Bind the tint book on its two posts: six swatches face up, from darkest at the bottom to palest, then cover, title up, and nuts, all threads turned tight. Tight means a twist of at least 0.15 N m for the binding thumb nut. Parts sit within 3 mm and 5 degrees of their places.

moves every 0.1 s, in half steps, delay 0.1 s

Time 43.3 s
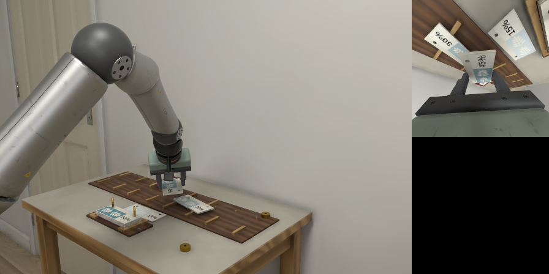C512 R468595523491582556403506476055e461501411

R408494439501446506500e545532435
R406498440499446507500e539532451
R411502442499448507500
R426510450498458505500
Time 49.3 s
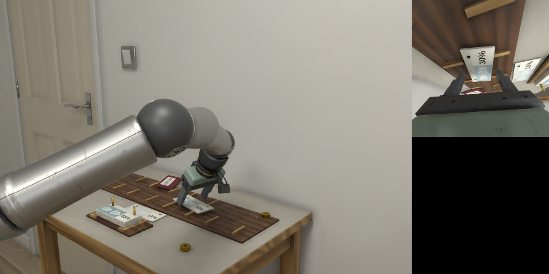C512 R488608524466583544420500440075e482531415

hold
hold
R502500499500500500460
R500500500500500500460
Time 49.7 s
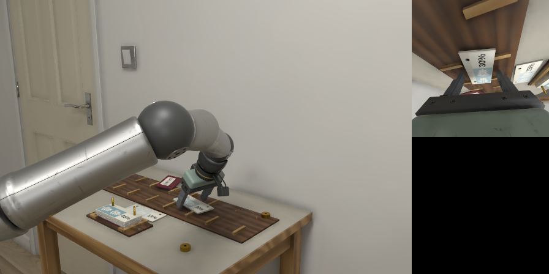C512 R488609524466583544420500440069e482531415

R500500500500500500460
R500500500500500500490
R500500500500500500490
R500500500500500500490
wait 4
R497488499
R492476497e498490490
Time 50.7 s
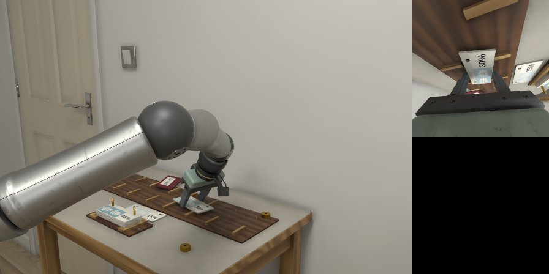C512 R488608524466583544420500440055e482531415

R470464488500498500500
R447460476500494500500
R420460465500490500500
R404468459500488500500
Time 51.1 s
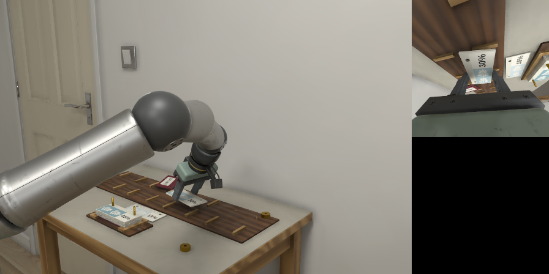C512 R479600520465583544422500437055e479522409

R395476454501486502500
R395482454499486503500
R395486454498486501500
R396492456498488501500
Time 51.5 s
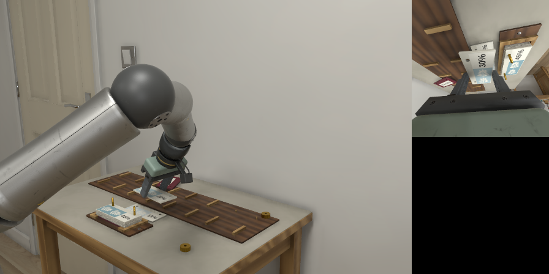C512 R456595510461583540429500430055e473512402

R413502461500490500500
R436512472501492502500
R465514486499494503500
R487512495
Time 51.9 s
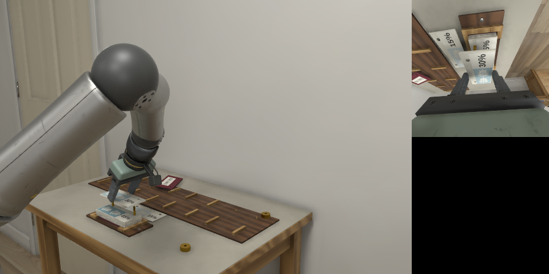C512 R439596503458583537434500425055e470508400

R497508499
hold
hold
hold
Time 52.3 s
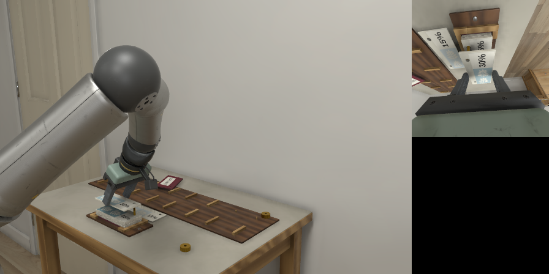C512 R438598503457583536434499425055e470508401

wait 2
R500502500
R500506500
R500510500
R500510500
R500510500
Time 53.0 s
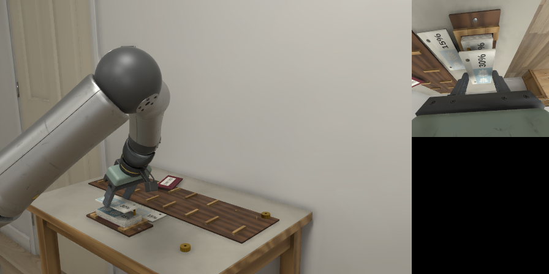C512 R438599503457583536434499425055e471509401

R501510497
R501512497
R500510500
R499508503
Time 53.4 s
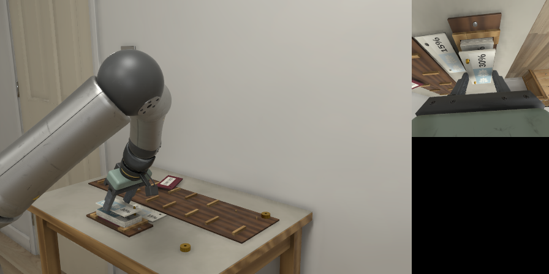C512 R438602503457583536434499425055e472510402

R497504504
R498504501
R502506499
R502508499
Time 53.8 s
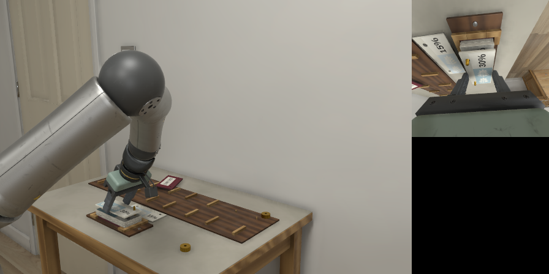C512 R438603503458583536434499425055e472511403

R500510500
R500510500
R500504500
hold
